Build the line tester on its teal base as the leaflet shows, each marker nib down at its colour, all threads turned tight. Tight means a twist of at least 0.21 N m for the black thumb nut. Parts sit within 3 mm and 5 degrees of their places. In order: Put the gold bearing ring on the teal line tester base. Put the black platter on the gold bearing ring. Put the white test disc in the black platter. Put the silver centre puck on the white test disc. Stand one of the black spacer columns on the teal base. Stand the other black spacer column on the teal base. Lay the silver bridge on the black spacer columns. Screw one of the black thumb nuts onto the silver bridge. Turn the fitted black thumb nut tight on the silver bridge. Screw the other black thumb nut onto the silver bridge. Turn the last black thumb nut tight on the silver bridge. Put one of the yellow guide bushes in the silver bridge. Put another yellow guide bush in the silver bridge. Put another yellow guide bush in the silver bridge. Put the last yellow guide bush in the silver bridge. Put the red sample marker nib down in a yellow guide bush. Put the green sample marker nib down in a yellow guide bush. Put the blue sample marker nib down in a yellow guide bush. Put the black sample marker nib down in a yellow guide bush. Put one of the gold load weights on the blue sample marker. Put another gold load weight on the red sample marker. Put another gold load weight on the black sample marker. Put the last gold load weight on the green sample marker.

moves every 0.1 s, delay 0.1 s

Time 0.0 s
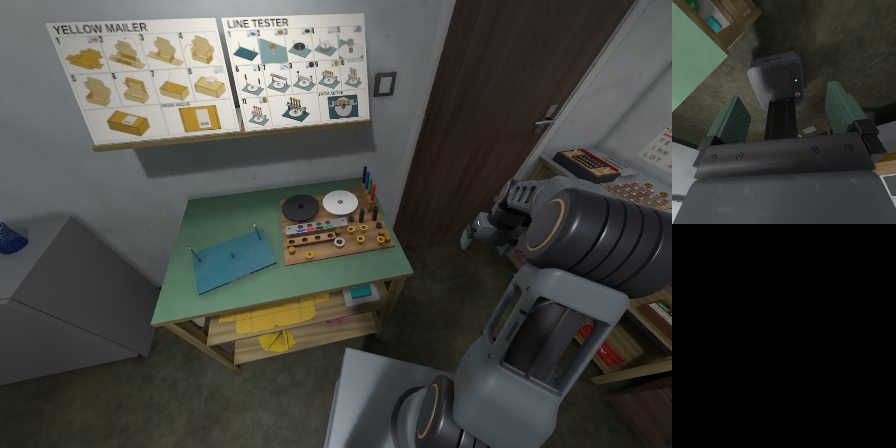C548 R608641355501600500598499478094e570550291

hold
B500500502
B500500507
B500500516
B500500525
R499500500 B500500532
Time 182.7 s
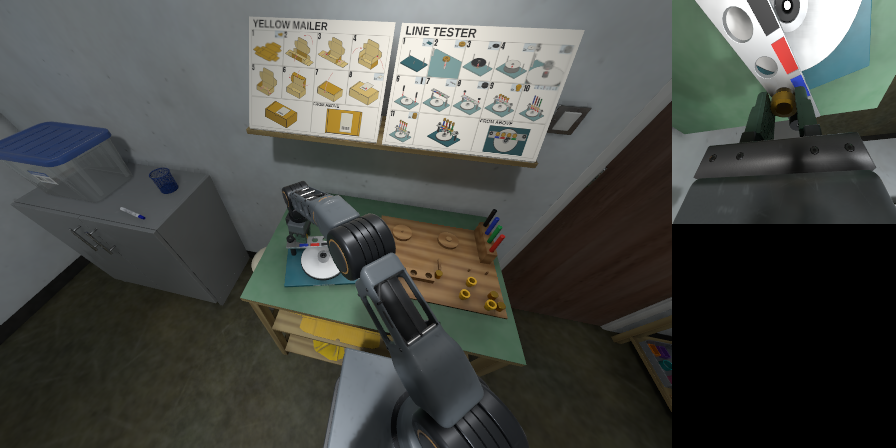C548 R471664383500600500476500403028e511585315

R500504500
R500506500
R501507500
R501506500
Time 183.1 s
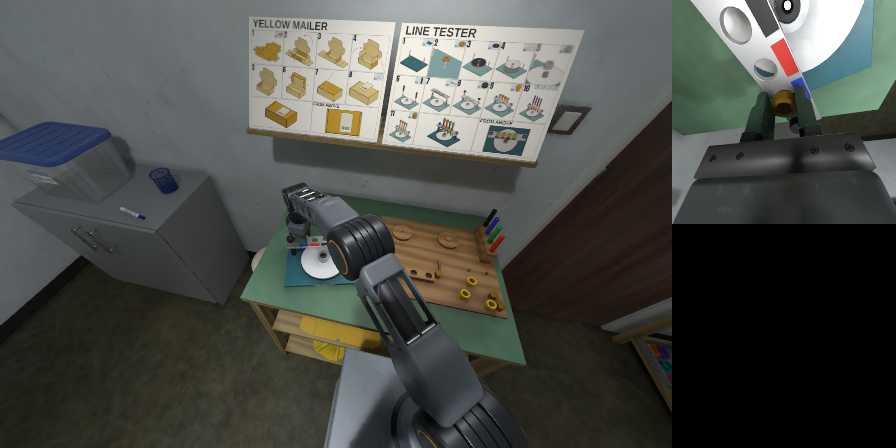C548 R471666383500600500476500403028e511586315

R500504500
R500502500
hold
hold
R500502500500500500513
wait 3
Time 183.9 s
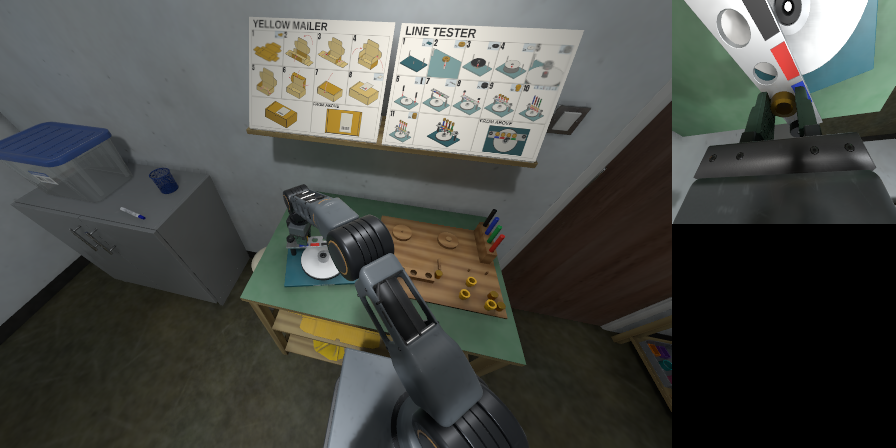C548 R471667384500600500476500403028e510586315

hold
R500500500
hold
hold
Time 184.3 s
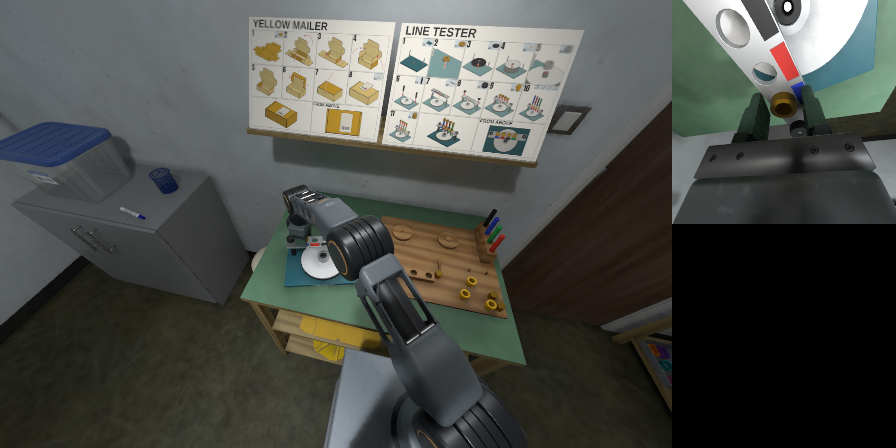C548 R471667383500600500476500403041e510586315

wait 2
R501494500
R503488499
R513484496
R524485492499500500503
R537492488
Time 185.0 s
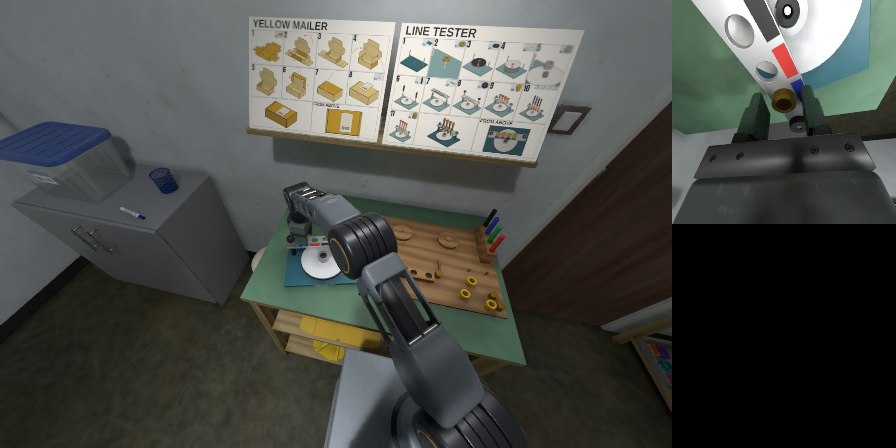C548 R474664383500600500476500403041e512582314

R546501485
R550506484
R551507484
R551507483
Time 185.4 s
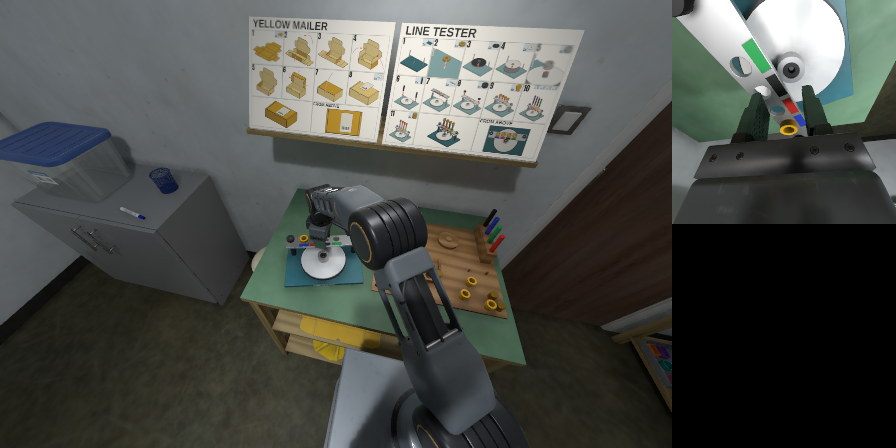C548 R491663377500600500476500403044e521570311

R550507483
R550506484
R550507484
R551507484
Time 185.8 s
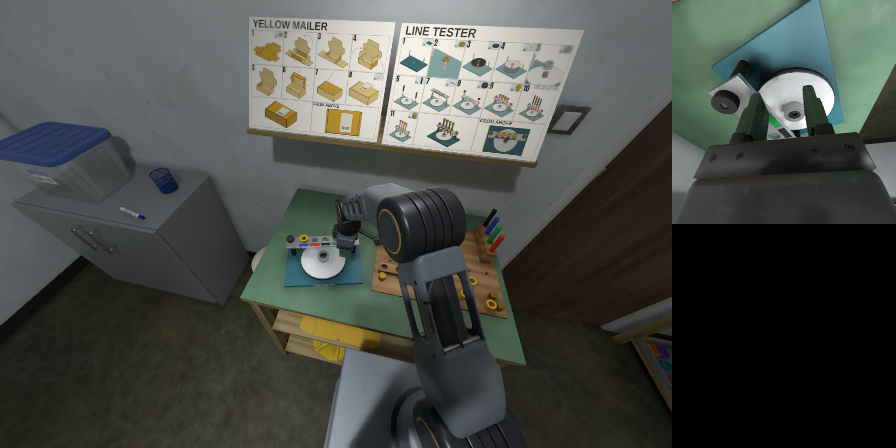C548 R512666370500600500476500403044e531562308

R550507483
R550506484
R550507484
R550507484
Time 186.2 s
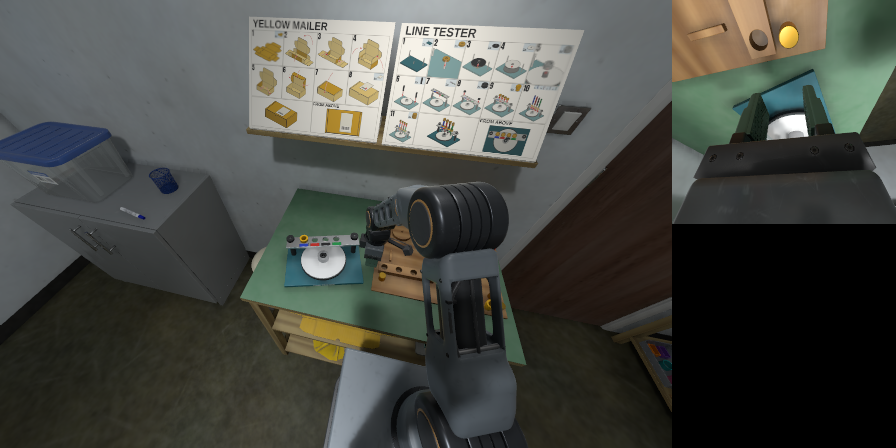C548 R534669363500600500476499403044e541557305

R550507483
R550506484501500500500
R550507484
R550507484
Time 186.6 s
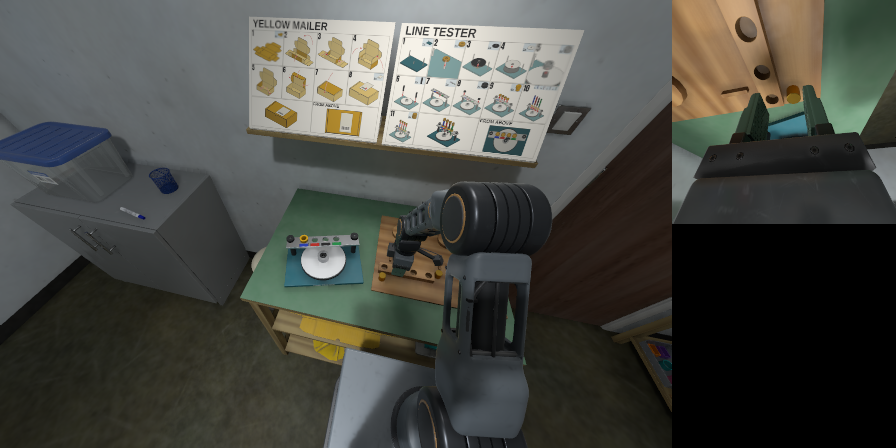C548 R555672356499600500476500403044e551555303

R550507484
R550507484
R550507483
R550507484
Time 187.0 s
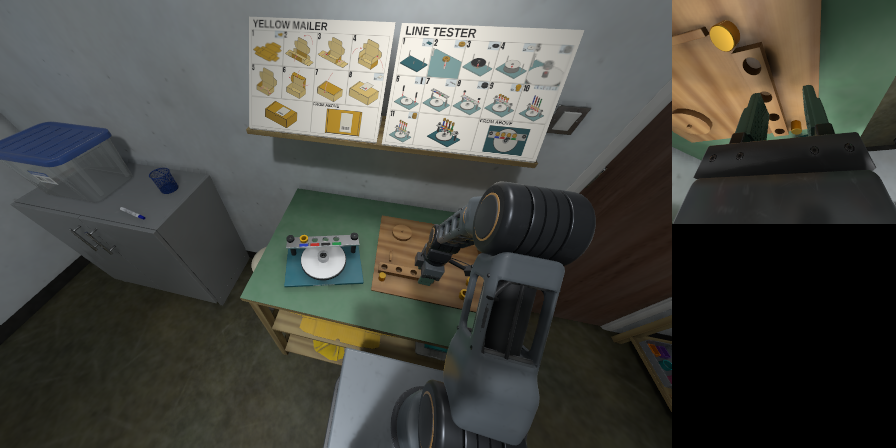C548 R576675349499600500476500403044e562556302

R550507484500499499500
R548507485
R544506486
R534504489
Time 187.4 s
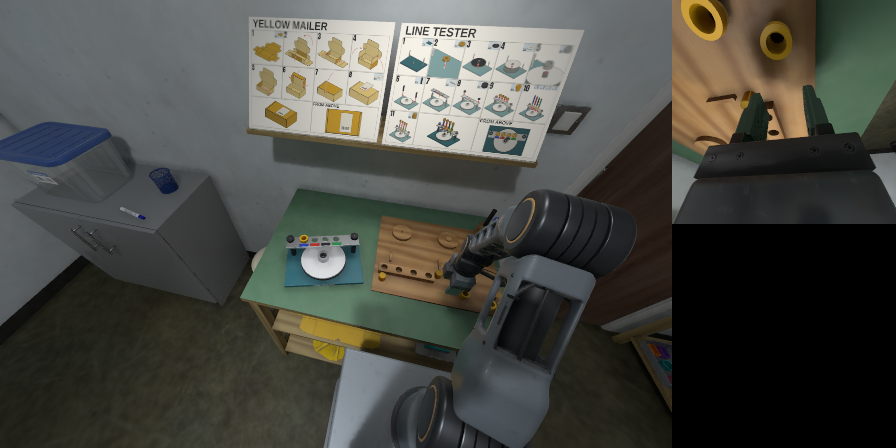C548 R597678342500600500477500403044e573558300

R522503493
R510502497
hold
R501499501500500500500
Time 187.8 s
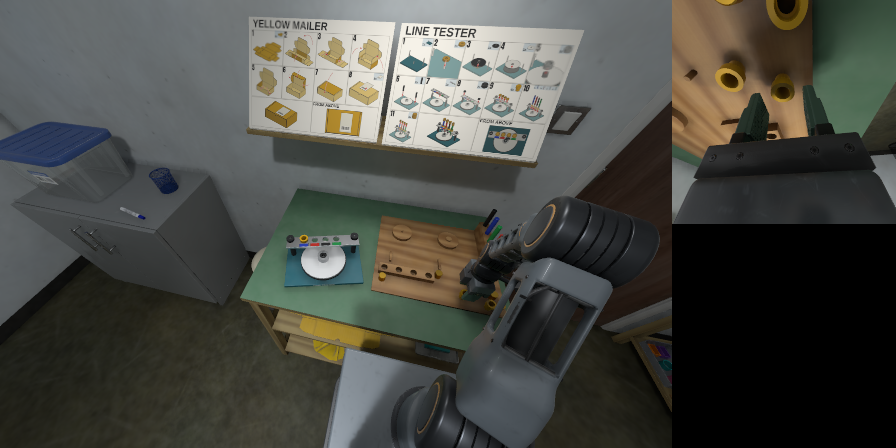C548 R607679339500600500477500403044e579560298

R500499501
R500500500
hold
hold
hold
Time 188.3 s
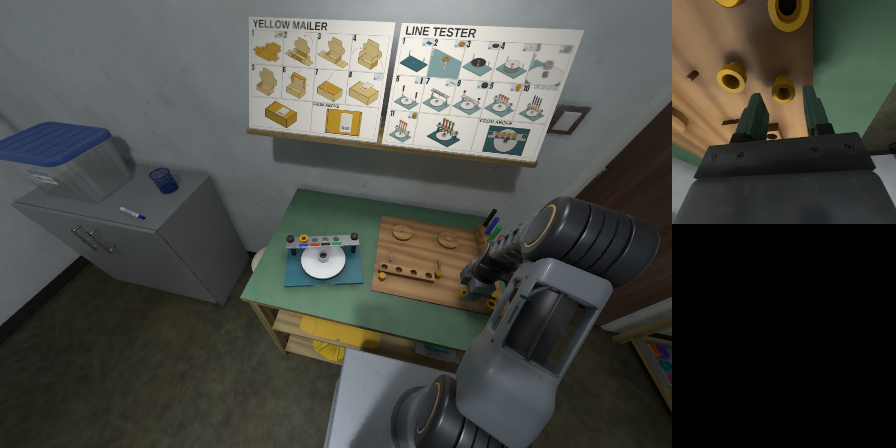C548 R607679339500600500477500403044e579560298

R500503500
R500507500
R500511500
R500513499
R500512499
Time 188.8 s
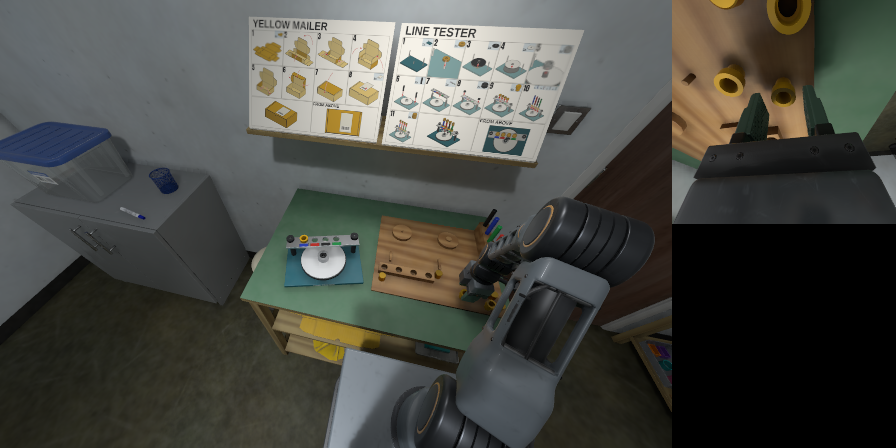C548 R607682339500600500477500403044e580562299

R500508500
R500504500
hold
hold
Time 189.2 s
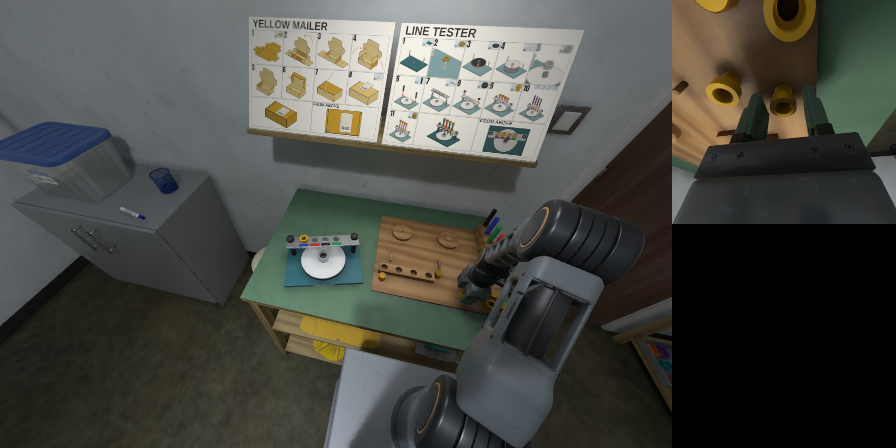C548 R607685339500600500477500403044e581564301

R500500500500500500474
hold
hold
hold
hold
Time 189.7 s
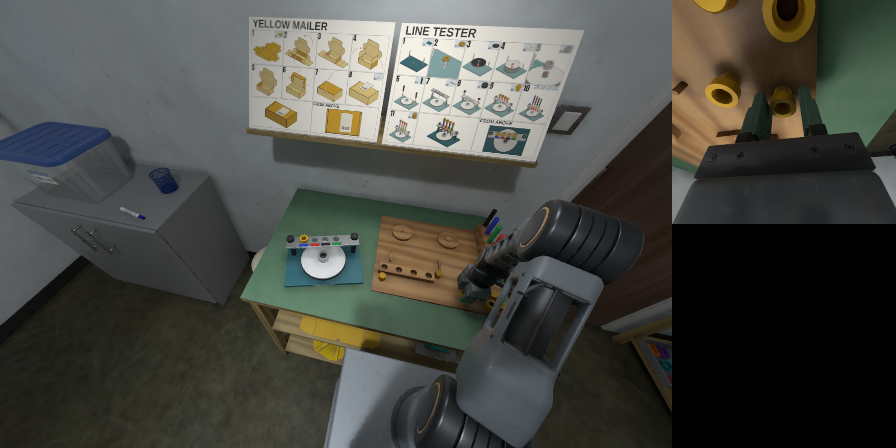C548 R607685338500600500477500403031e581564301

hold
hold
hold
R500493500
R497486501
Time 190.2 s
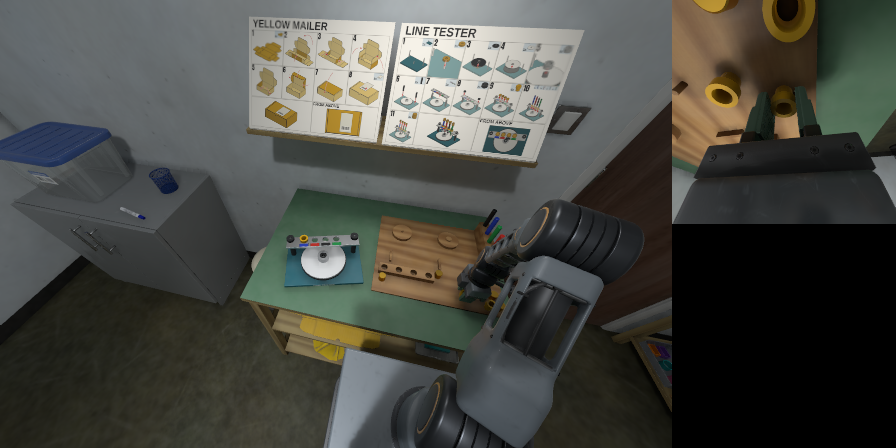C548 R607685338500600500477500403028e581564301

R489479504
R478477508
R466481513
R456487516
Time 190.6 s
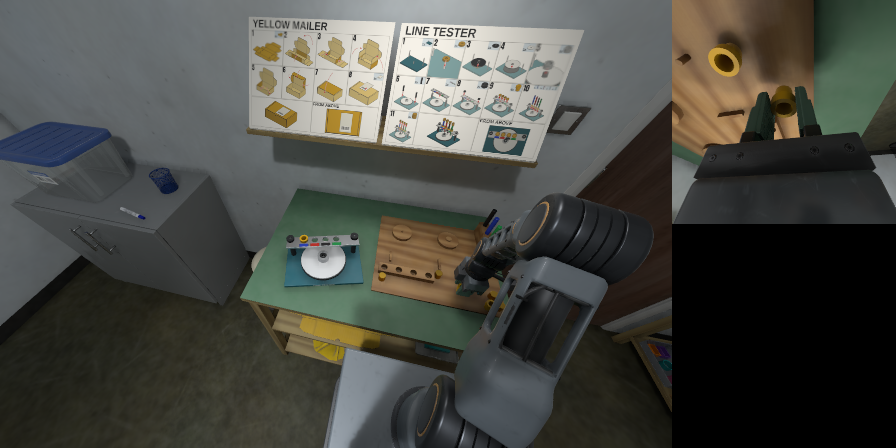C548 R601677341500600500477500403028e577559299

R451491517
R450492517
R450491517
R451491518
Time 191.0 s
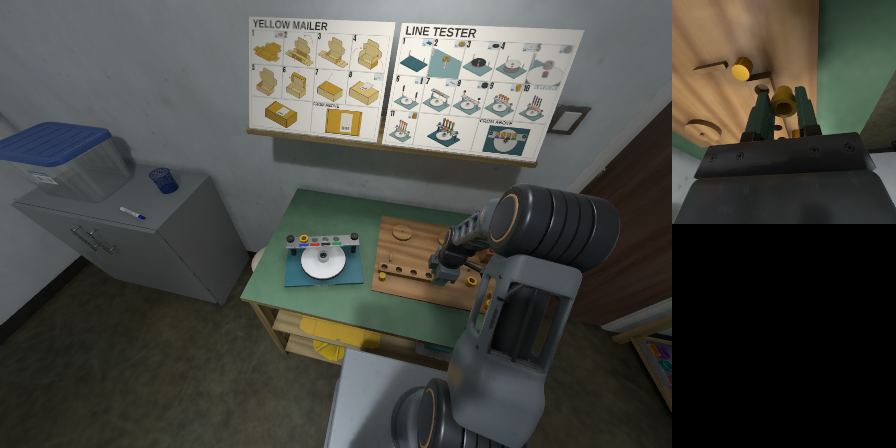C548 R581673348500600500477500403028e565555300

R451492518500501500500
R451492518
R450491518
R451491517500500501500
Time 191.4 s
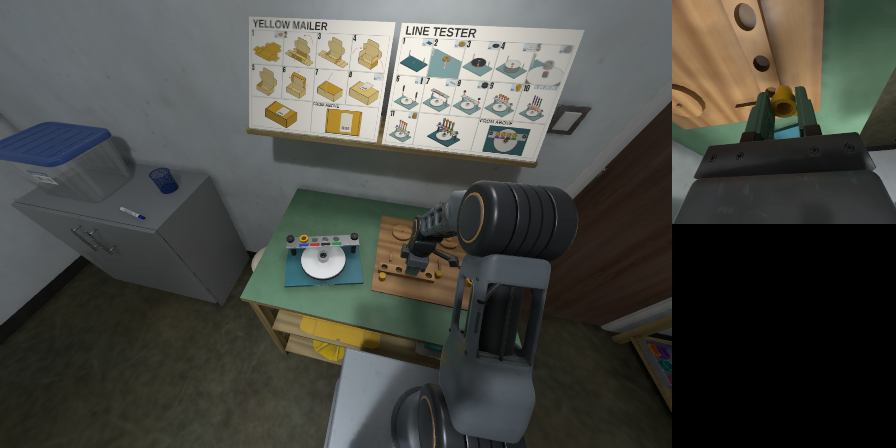C548 R560669356501600500476500403028e554554301

R451492517
R451492518
R451491518
R451491517
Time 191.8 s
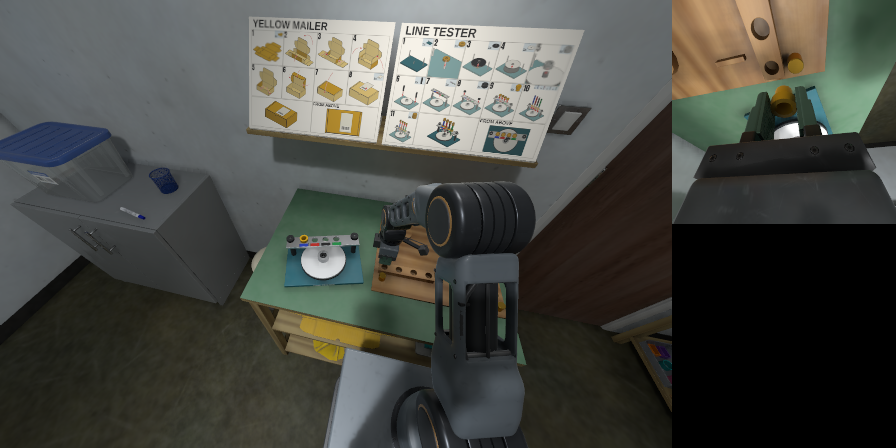C548 R539665363500600500476500403028e544555303

R451492517
R451492518
R451492518
R451491517
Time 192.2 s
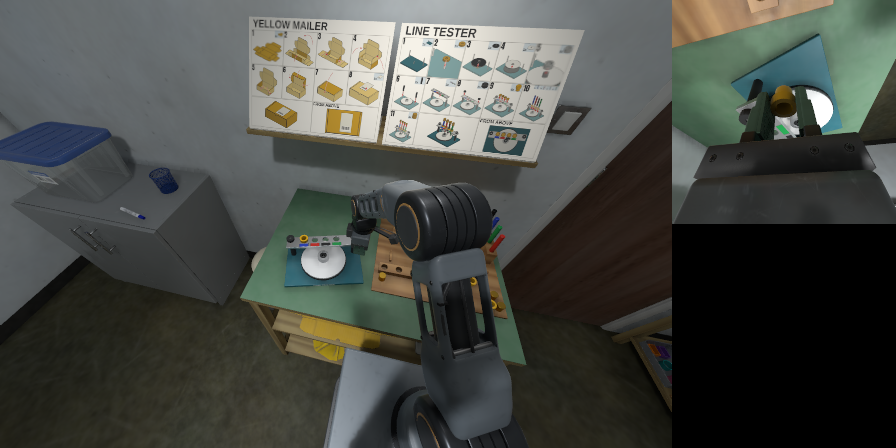C548 R518662370500600500476500403028e535559306

R451491517
R451492518
R451492518
R453493517500501500500
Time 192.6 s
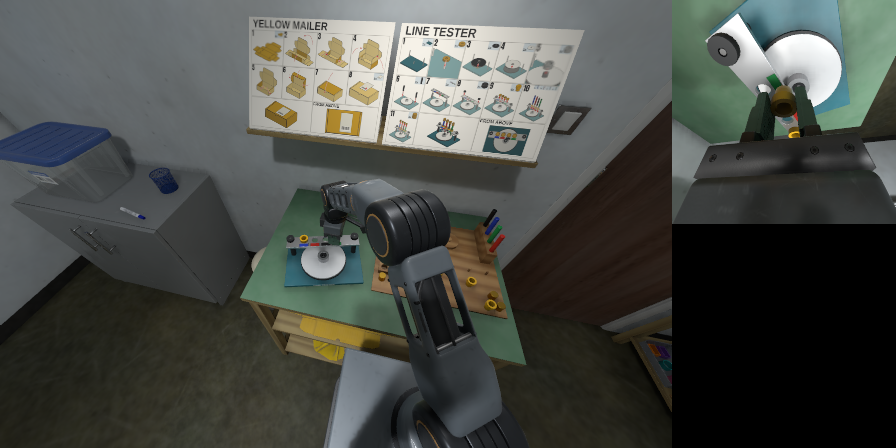C548 R497658378500600500476500403028e525565309

R460498514
R469505511
R482509506
R493509503
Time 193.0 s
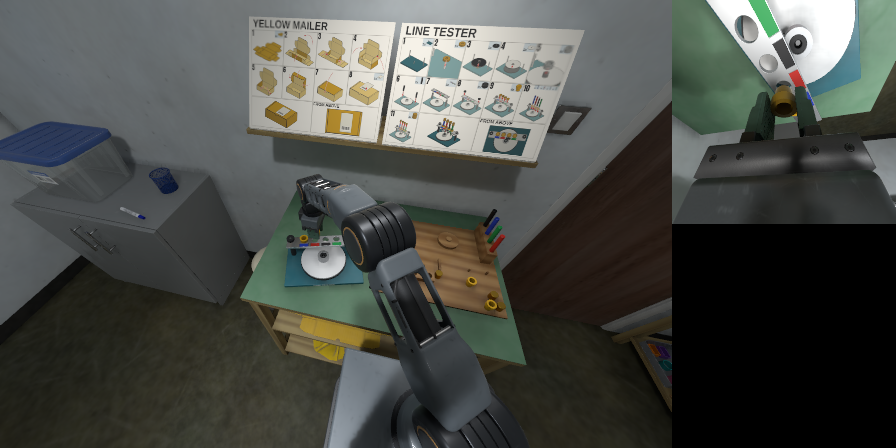C548 R482658383500600500475500403028e517576313

R499506501
hold
hold
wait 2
R500502500
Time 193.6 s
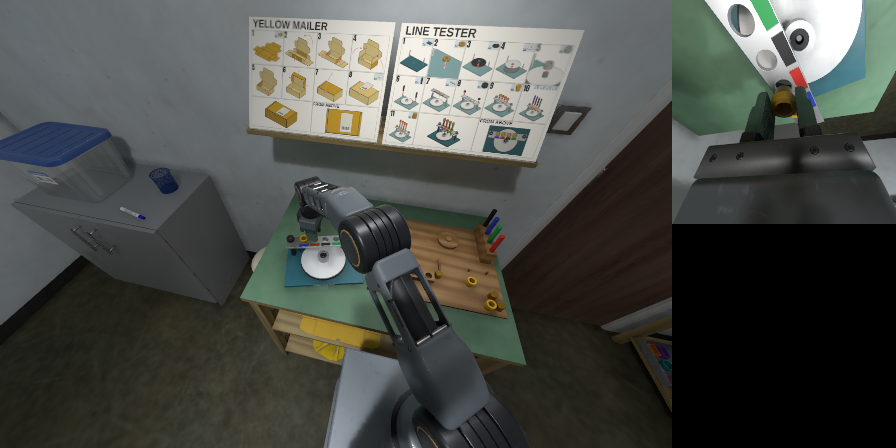C548 R481660384500600500475500403028e516578314

R500505500
R500507500
R501508500
R501507500
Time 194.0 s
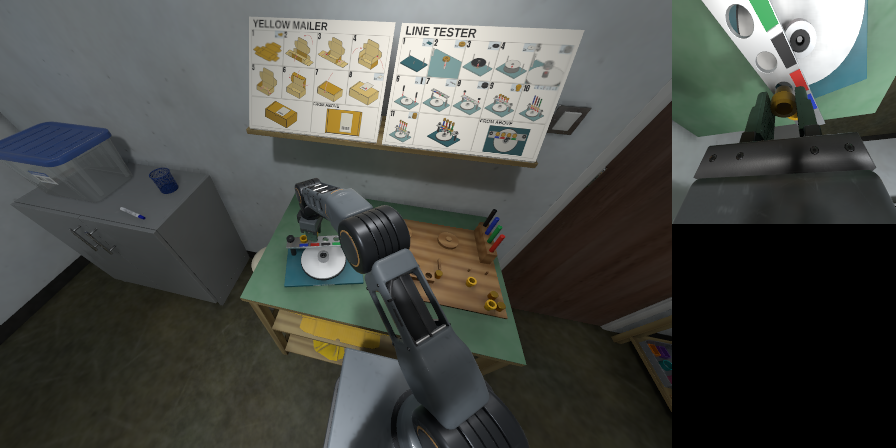C548 R481662384500600500475500403028e516579314

R500504500
hold
R500500500
hold
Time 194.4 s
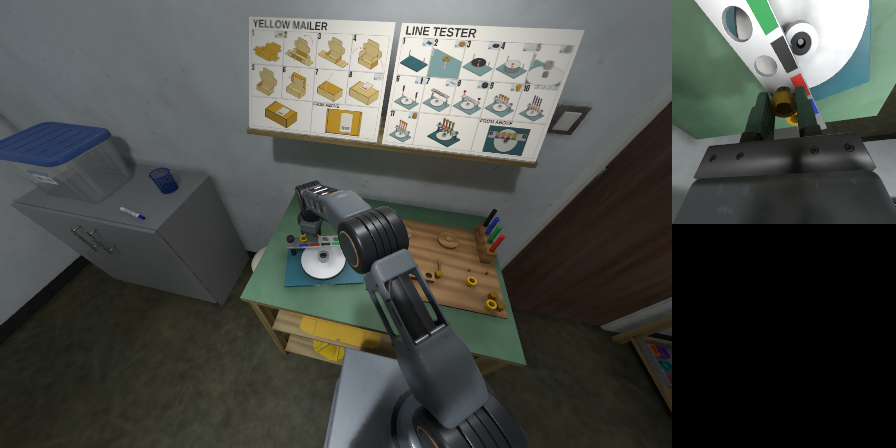C548 R481664384500600500475500403028e515580315

hold
R500502500
R500504500
R500506500
R500507500
R500506500
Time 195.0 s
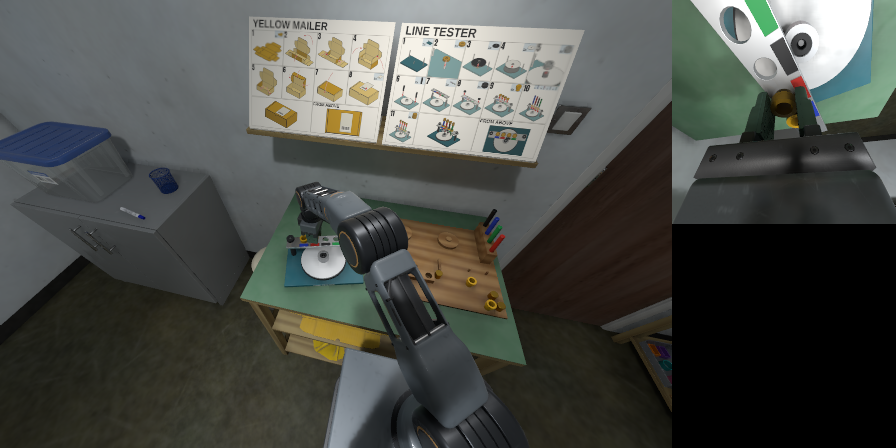C548 R481665384500600500475500403028e515581315

R500504500
hold
R500501500
hold
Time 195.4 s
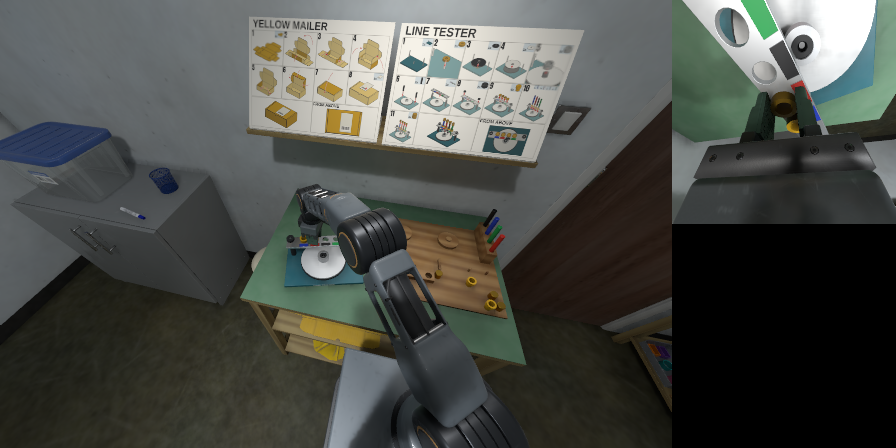C548 R481667384500600500475500403028e515582315

hold
R500501500500500500513
hold
hold
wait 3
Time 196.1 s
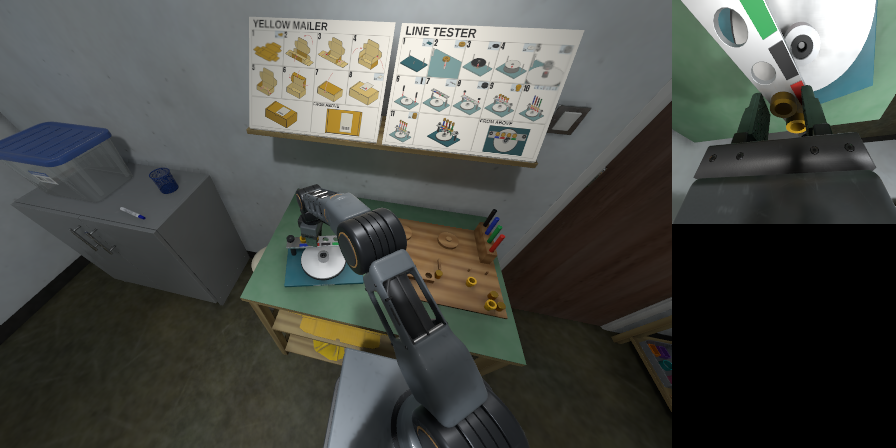C548 R481667384500600500475500403041e515582315

R500500500
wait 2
R501494500
R503487498
R512483494
R522485488500500500503
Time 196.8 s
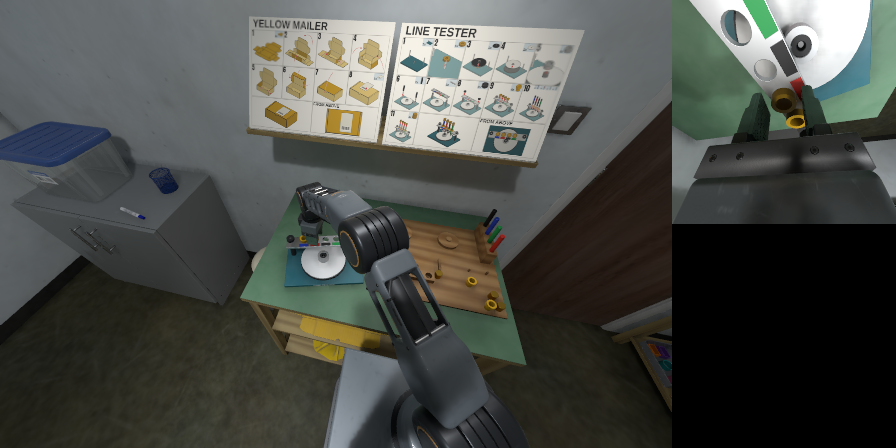C548 R482664383500600500475500403041e516580315

R534493483
R543501479
R547506477
R548507478
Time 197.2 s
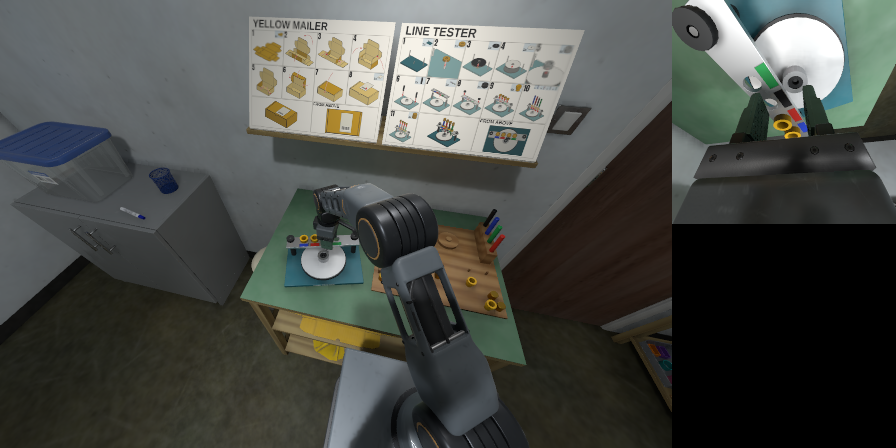C548 R497662376500600500475500403044e522568310

R548507479
R549506480
R549506481
R549507482
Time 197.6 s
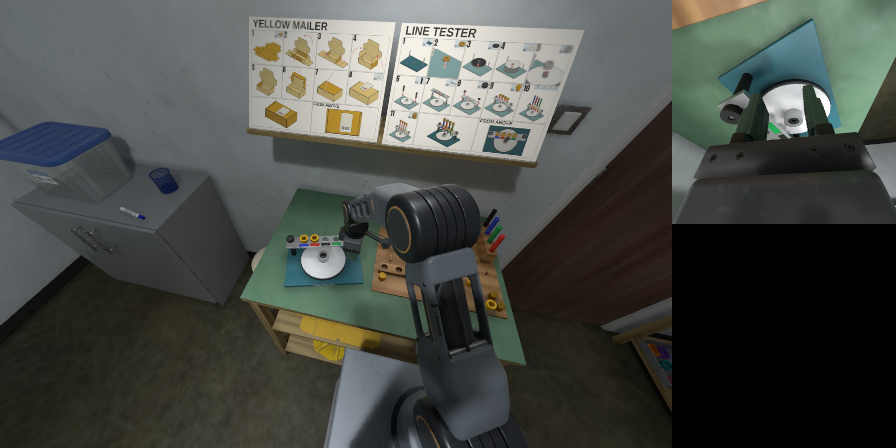C548 R517665367500600500475500403044e532560306

R549507483
R550507485
R551507486
R551507487
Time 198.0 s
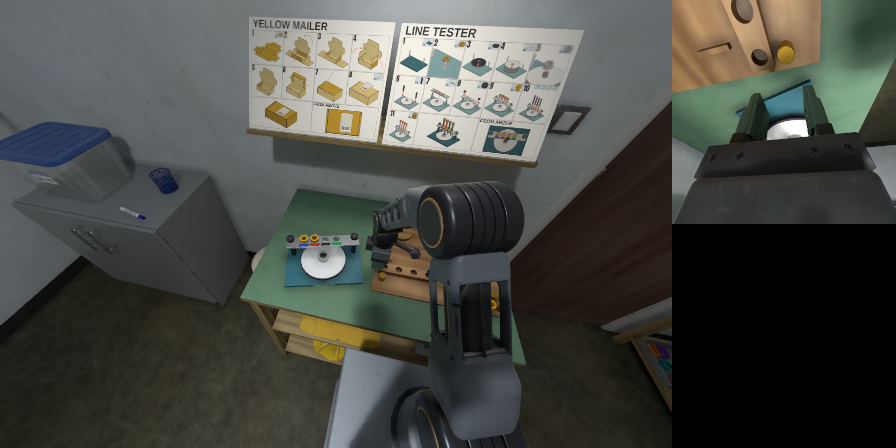C548 R538668360500600500475500403044e542556304

R551507487
R551506489
R551506490
R552507492
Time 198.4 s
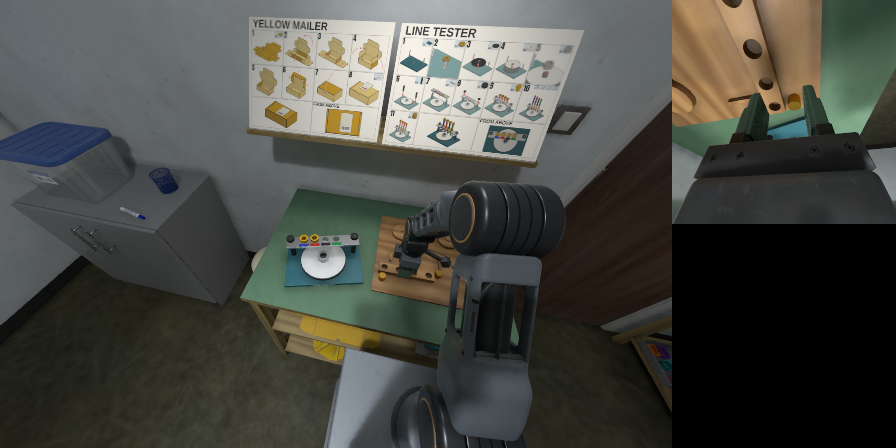C548 R560671355500600500475500403044e552555302

R552508493500500500500
R552507494
R552507495
R552507495
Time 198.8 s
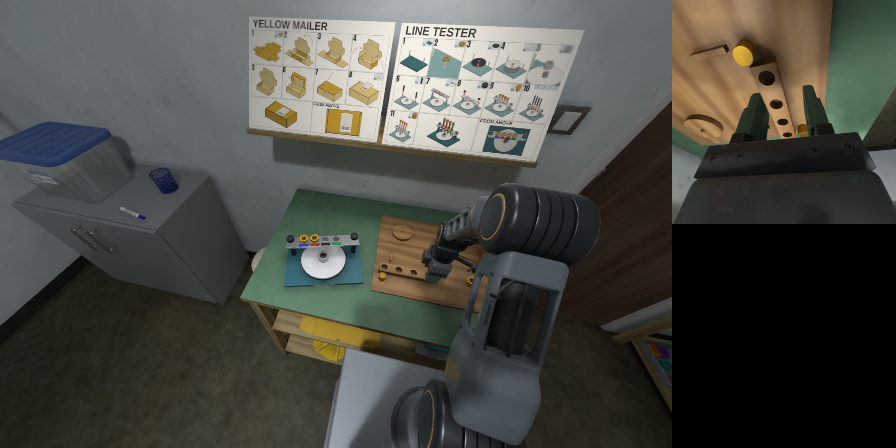C548 R582674352499600500475500403044e563557302

R552507497
R552507498
R551506500
R547506500
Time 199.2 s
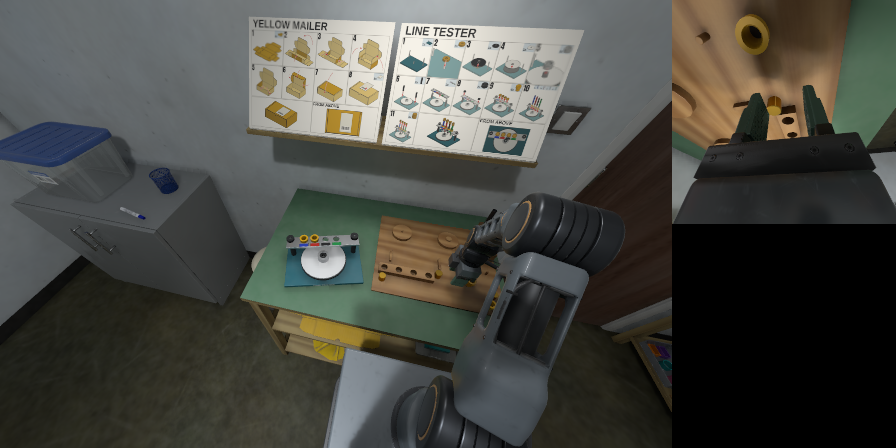C548 R604677350500600500475500403044e575562303

R536504500
R522503500
R510501500
hold
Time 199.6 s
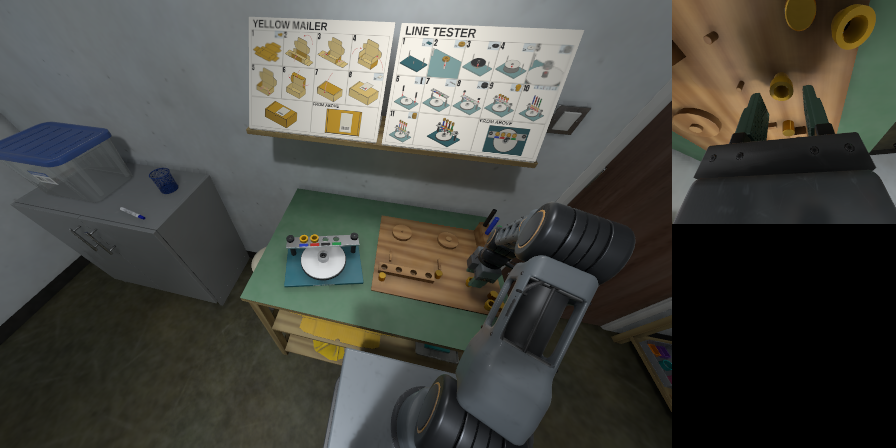C548 R617679350500600500475500403044e583567303

hold
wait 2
R500504500
R501508500
R501511500
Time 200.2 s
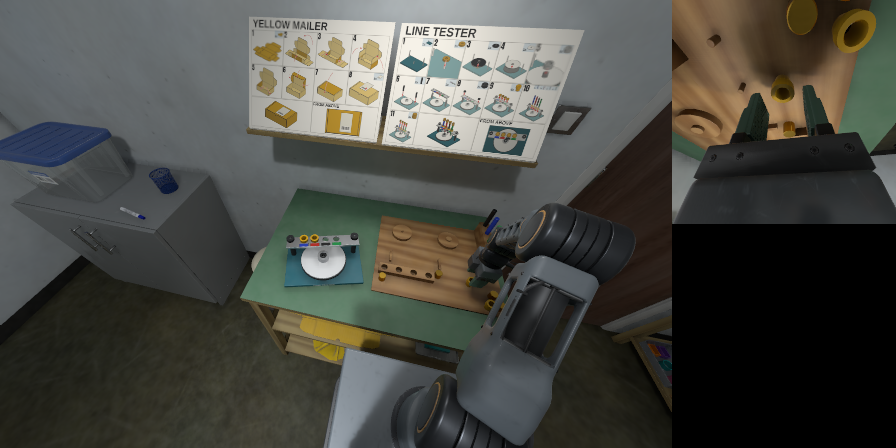C548 R618679350500600500475500403044e584568303

R500513500
R500511500
R500508501
hold
